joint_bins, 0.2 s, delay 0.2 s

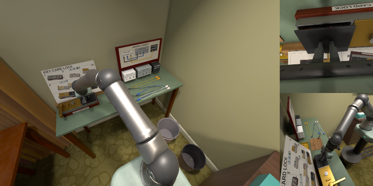R joints -9 57 21 72 -45 36 50, 737 225 869, 43 0 -90, 0 100 0, 12. Torso joints 519. Camera 4 112 1532, 62 -32 -72, -47 -88 0

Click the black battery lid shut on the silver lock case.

127 132 127 126 127 126 129 1 128
